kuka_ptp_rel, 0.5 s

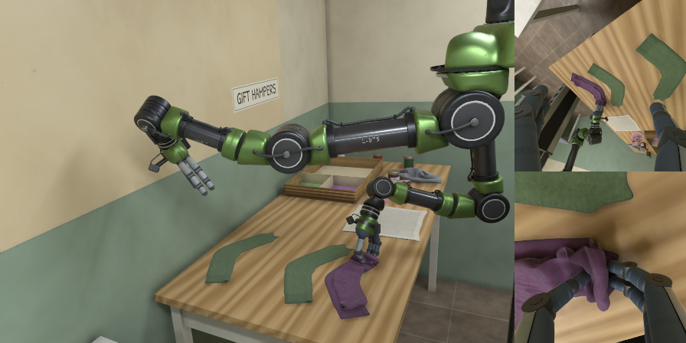R joints -23 -15 123 29 -79 135, 359 -43 798, 0 1 -100, -34 -94 -1, 22, tips 0 -21 145, 12 17 147, -12 18 146. L joints 17 75 37 38 -108 149, 717 334 1147, -42 -22 -88, 76 -61 -21, 126, tips 0 75 145, 12 -74 146, -12 -74 146. Torso joints 583. Base. Camera 38 1169 1500, 49 -82 -29, -87 -48 -8

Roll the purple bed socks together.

R: PTP_REL {A1 -1.17, A2 0.84, A3 -0.70, A4 -0.57, A5 0.40, A6 1.07}
R: GRIP(6.7)
R: SET_thumb({thumb_x 0.0, thumb_y 5.8, thumb_z 0.0})
R: SET_index({index_x 0.0, index_y -6.9, index_z 0.1})
R: SET_middle({middle_x 0.0, middle_y -6.8, middle_z 0.1})
